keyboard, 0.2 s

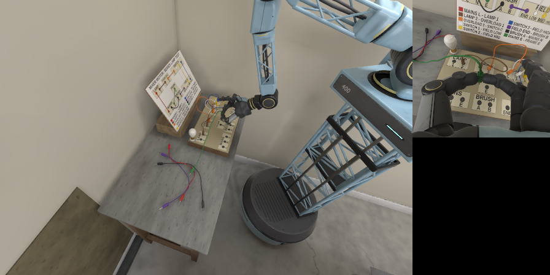R 135 751 754, -73 65 20, 18 -11 98, 6, tips 0 -18 157, 30 95 176, 0 11 160, -30 94 177. Base. Camera 1732, 5 79 61, 100 -6 0

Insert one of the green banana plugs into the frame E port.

> d5 f22 w19 i2 q1 j6 x6
